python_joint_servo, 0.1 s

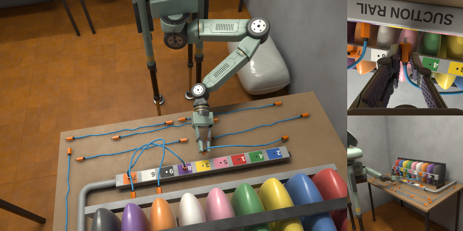R joints -76 100 113 140 12 -55 64, 754 23 91, 97 -13 -21, 11 99 -13, 17. Torso joints 599. Base. Camera 1200 -120 1078, -53 4 -85, 16 99 -5
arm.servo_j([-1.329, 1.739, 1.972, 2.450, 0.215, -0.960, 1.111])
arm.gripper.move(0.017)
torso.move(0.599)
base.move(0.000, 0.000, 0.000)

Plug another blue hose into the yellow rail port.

arm.servo_j([-1.311, 1.673, 2.014, 2.340, 0.446, -0.839, 1.124])
arm.gripper.move(0.000)
